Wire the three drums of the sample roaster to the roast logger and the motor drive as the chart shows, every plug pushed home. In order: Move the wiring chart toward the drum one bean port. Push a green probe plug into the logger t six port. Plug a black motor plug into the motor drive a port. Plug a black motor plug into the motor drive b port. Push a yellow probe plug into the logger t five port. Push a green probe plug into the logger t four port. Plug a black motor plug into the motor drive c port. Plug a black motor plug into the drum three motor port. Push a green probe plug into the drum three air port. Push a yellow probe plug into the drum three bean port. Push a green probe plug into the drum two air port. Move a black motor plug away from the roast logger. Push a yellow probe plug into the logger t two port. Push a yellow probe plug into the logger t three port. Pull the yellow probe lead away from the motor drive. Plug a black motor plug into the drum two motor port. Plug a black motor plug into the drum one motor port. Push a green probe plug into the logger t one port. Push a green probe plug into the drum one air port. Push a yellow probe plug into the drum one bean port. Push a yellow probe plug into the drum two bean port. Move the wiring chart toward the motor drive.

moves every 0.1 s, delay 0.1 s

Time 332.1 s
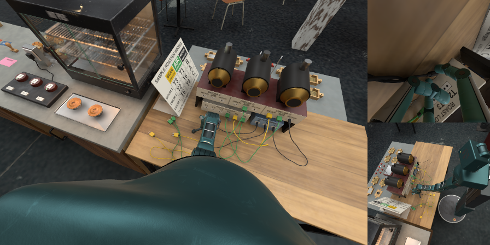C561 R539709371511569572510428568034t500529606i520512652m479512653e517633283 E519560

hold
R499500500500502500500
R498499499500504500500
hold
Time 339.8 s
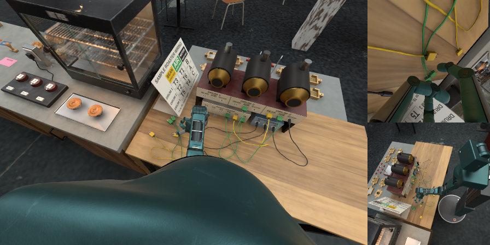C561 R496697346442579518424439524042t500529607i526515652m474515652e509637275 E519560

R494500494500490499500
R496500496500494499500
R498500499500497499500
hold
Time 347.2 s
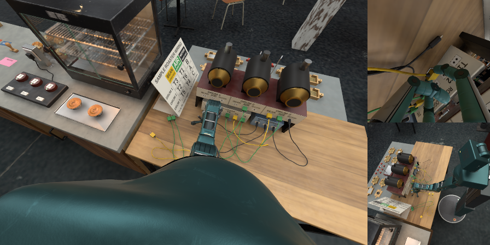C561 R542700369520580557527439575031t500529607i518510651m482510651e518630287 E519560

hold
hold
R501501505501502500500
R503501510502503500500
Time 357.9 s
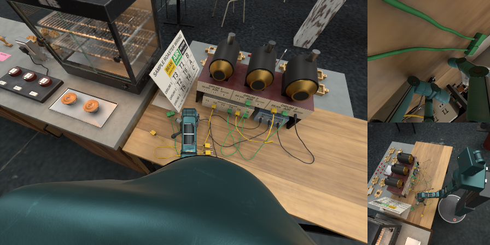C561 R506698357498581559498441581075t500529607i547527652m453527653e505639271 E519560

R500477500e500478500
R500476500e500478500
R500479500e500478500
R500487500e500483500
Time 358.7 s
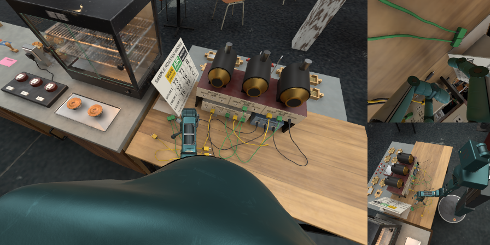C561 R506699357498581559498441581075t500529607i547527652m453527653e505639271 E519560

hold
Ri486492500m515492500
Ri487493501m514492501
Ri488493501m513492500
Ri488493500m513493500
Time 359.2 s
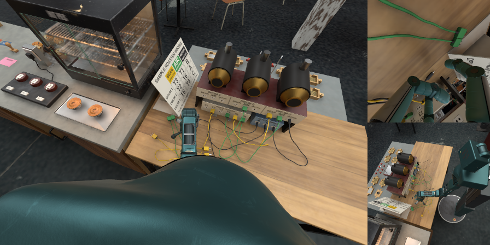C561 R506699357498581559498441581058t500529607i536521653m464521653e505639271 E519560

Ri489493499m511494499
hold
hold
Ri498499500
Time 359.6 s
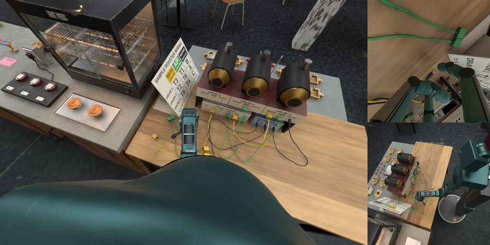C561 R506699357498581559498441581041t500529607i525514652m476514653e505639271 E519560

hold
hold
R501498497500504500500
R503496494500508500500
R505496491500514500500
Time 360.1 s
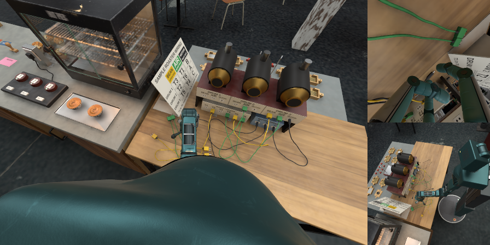C561 R506698356501581559501441581039t500529607i524514652m476514652e505639270 E519560

R507496488500519500500
R509497484500524500500
R511498481500528500500
R511499481500530500500
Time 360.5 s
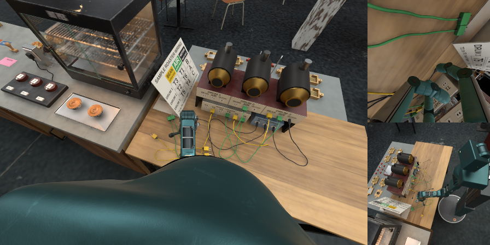C561 R511697349521581555529441576039t500529607i524514652m476514652e505641265 E519560

R512500480500531500500
R512500480500532500500
R513500480500532500500
R513500481500532500500
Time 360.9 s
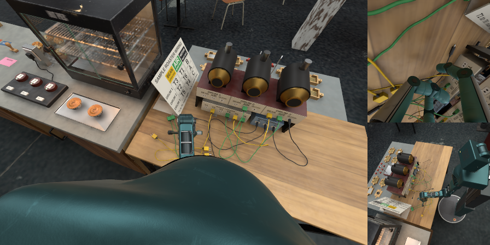C561 R517697341543581540559441555039t500529607i524514652m476514652e504642261 E519560

R513500481500532500500
R513500481500532500500
R513501481500531500500
R512501482500529500500
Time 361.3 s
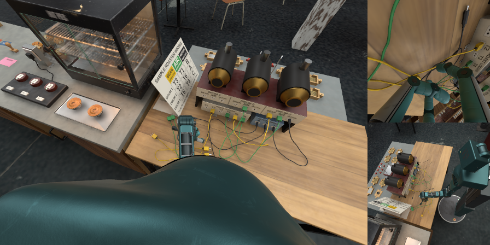C561 R522697332557581517577441523039t500529607i524514652m476514652e505642260 E519560

R511501484500526500500
R509500487500521500500
R508500490500517500500
R506500493500513500500
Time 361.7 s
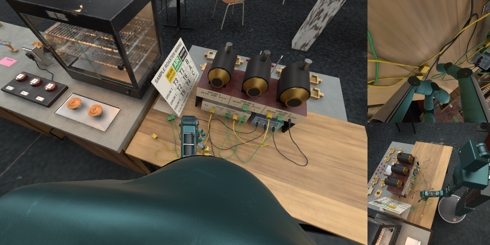C561 R527697326559581498581441497039t500529607i524514652m476514652e505642260 E519560

R504500495500510500500
R502500496500506500500
R501500498500503500500
R501500499
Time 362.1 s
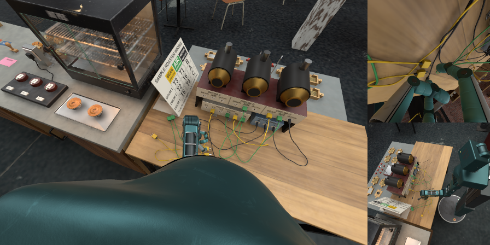C561 R528697324558581492580441489039t500529607i524514652m476514652e506642260 E519560

hold
hold
hold
R504500498500494500500
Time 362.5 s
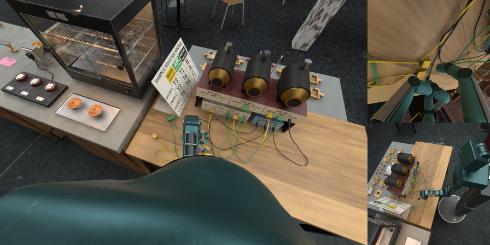C561 R528697324558581492580441489039t500529607i524514652m476514652e506642260 E519560

R508501497500487501500
R512504495500481501500
R513506495500479501500
R512510495500481501500
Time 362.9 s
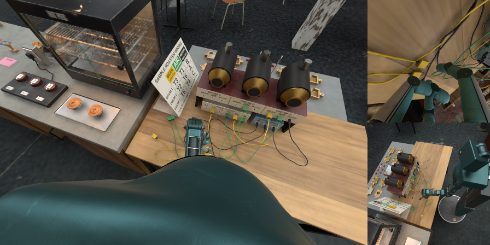C561 R532699322557582506581442508039t500529607i524514652m476514652e506643255 E519560

R509513497500486501500
R505516499500492500500
R502517500
R499516498500500500500
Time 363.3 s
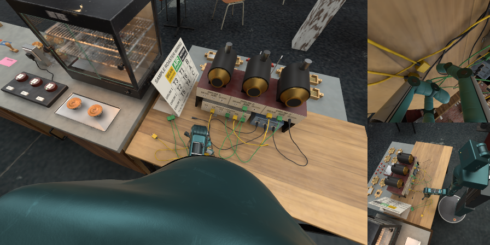C561 R535705322555582514580443519039t500529607i524514652m476514652e507644252 E519560

R497512496500503500500
R493507499500511500500
R489503503500517500500
R488501505500518500500
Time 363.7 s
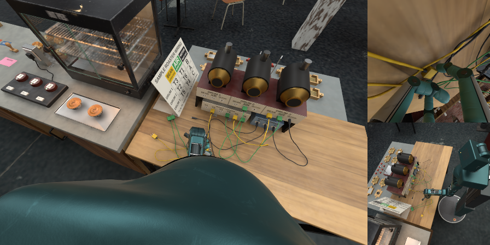C561 R531708322557582504582443506039t500529607i524514652m476514652e506643255 E519560

R490500505500515500500
R494500503500510501500
R496500501500506501500
Rm500500501
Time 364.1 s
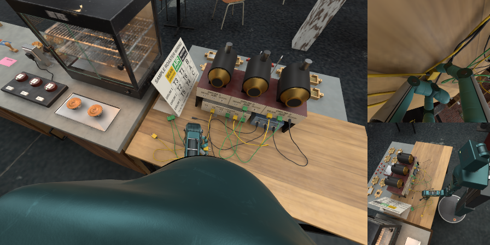C561 R529709322557582496582443495039t500529607i524514652m476514652e506643258 E519560

R499499500500501500500
hold
R500500501m501500500
Rm501499499
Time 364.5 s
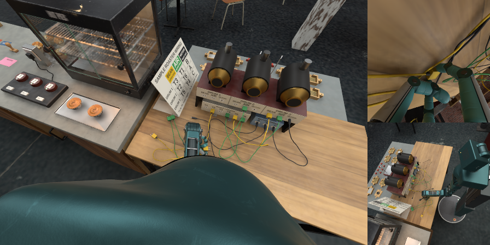C561 R529708322557582496582443494040t500529607i524514652m476514653e506643259 E519560

Rm501499498
Rm501499497
Rm500500498
Rm499501499
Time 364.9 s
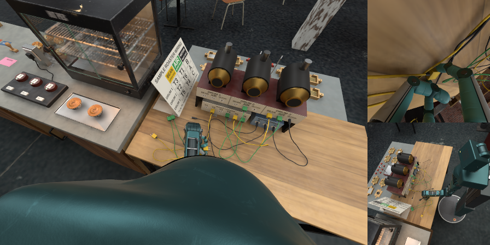C561 R529708323557582496582443494039t500529607i524514652m477513651e506643259 E519560

Rm498501502
Rm497501503
Rm498501503
Rm501500501
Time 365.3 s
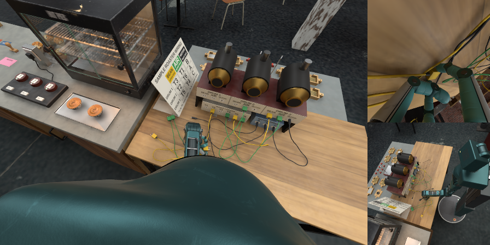C561 R529708322557582496582443494041t500529607i524514652m474515653e506643259 E519560

Rm502499499
hold
hold
R498500500501499500500
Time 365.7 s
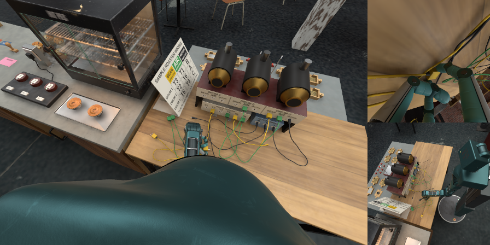C561 R529708322557582496582443494039t500529607i524514652m476514652e506643259 E519560

hold
R498500500500499500500
hold
R499500500500499499500
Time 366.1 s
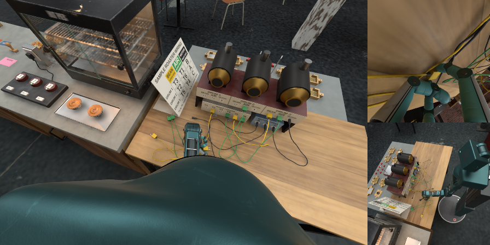C561 R528708323557582497582443495040t500529607i524514652m476514652e506643258 E519560

hold
R499500500500500500500m501500500
R500500500
hold
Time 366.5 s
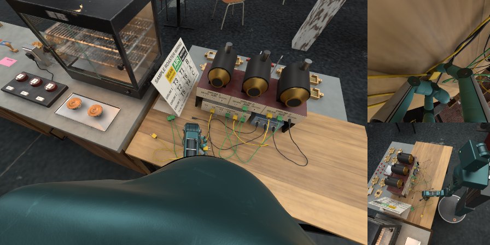C561 R528709323557582497582443495039t500529607i524514652m476514652e506643258 E519560

hold
hold
hold
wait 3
Ri492496502m508496502
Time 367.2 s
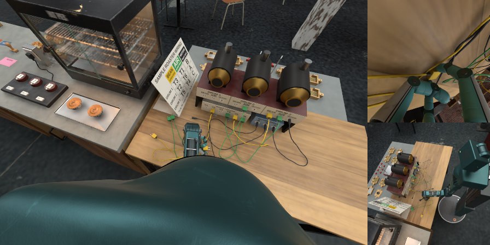C561 R528709323557582497582443495039t500529607i524514652m477514652e506643258 E519560

Ri484491493m516491493
Ri483490492m517490492
Ri484490491m517490491
Ri484491491m516491491
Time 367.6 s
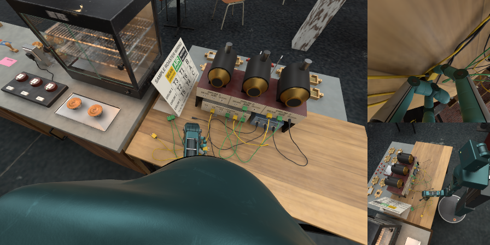C561 R528708323557582497582443495031t500529607i518510651m481511652e506643258 E519560

hold
hold
hold
hold
R500494500
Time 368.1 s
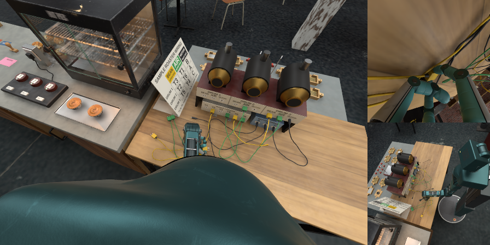C561 R528708323557582497582443495031t500529607i517510651m481511652e506643258 E519560

R501488502500498500500
R504481507500493500500
R509477514500486499500
R513477520500479499500
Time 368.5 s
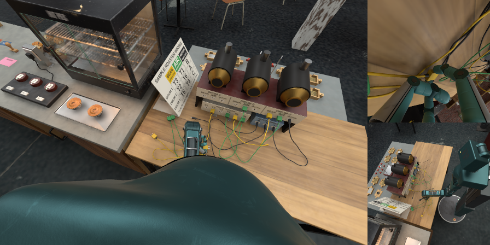C561 R529703325557582501582443501031t500529607i517510651m482511652e506643259 E519560

R517480525500475499500
R518486528500472499500
R519492529500471499500
R519496529500471499500
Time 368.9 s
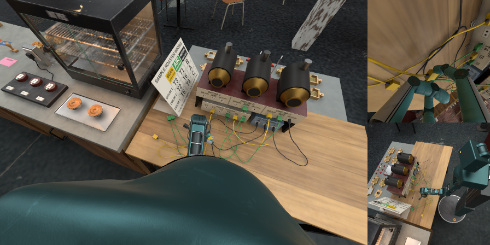C561 R537695338553581526573442535031t500529607i517510651m482511652e509641264 E519560

R519498528500471499500
R520499529500470499500
R520500530500470499500
R519503530500471500500
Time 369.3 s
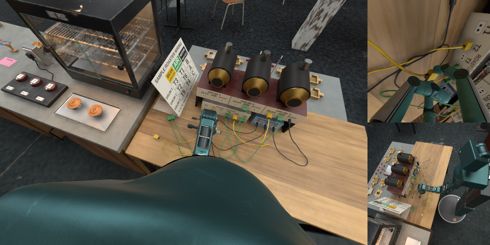C561 R544695349540581543555441559030t500529607i517510651m482511652e514638272 E519560

R518505529500473500500
R515506525500480500500
R511508519499487500500
R507508514499493500500
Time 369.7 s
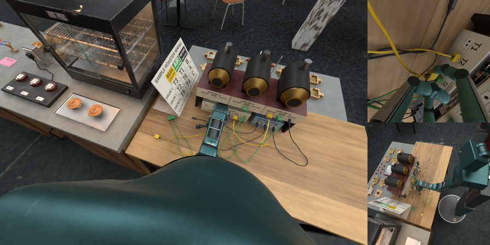C561 R550697360523581554532441574031t500529607i517510651m482511652e520632282 E519560

R505506511500496500500
R503503509
R502501507
R501500505
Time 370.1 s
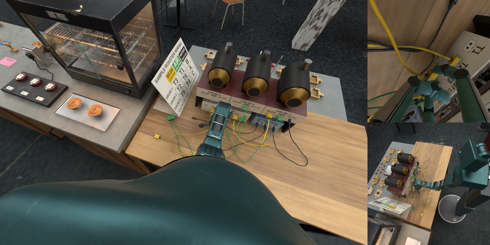C561 R552699365520581555528441576030t500529607i517510651m482511652e522629287 E519560

R501500503
hold
hold
hold
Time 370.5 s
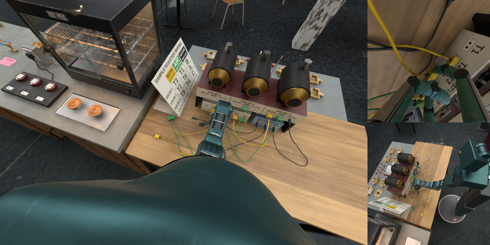C561 R553699366521581555528441576030t500529607i517510651m482511652e523628287 E519560

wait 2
R502501505502501500500
R504501510505502500500
R505501512504502500500
R504501510
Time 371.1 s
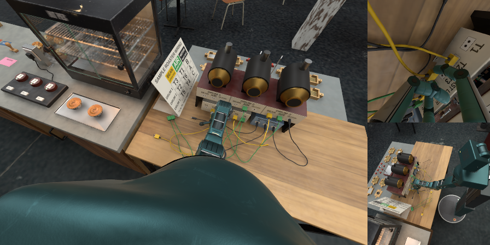C561 R554700369522579558530438573031t500529607i517510651m482511652e524627289 E519560

R503500508
R502499506
R501499504
R501500504
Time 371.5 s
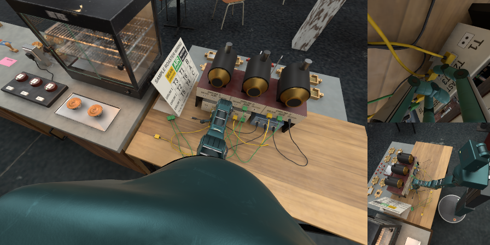C561 R555700372522578558530438573031t500529607i517510651m482511652e525624292 E519560

R501500503
R502500504
R502500505
R502499506
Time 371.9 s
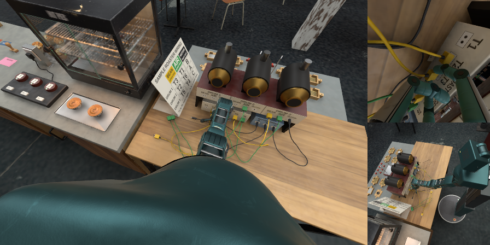C561 R555700373522579558530438573030t500529607i517510651m482511651e526622295 E519560

R502499506
R503499508
R503500508
R503499508
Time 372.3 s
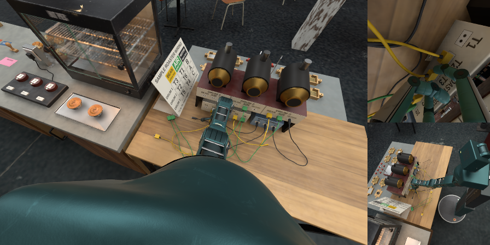C560 R556700375522579558530439573030t500529607i517510651m482511651e527619298 E519560

R504498510
R504498511501500500500
R505498512
R505498513
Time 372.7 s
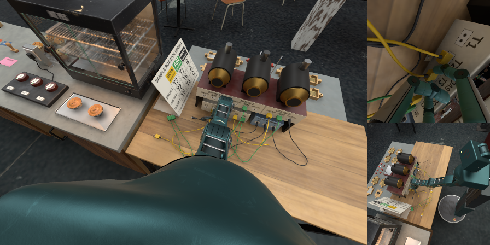C560 R557700377522579558530438573030t500529607i517510651m482511651e529616302 E519560

hold
R503498508
R502498504
R501498500
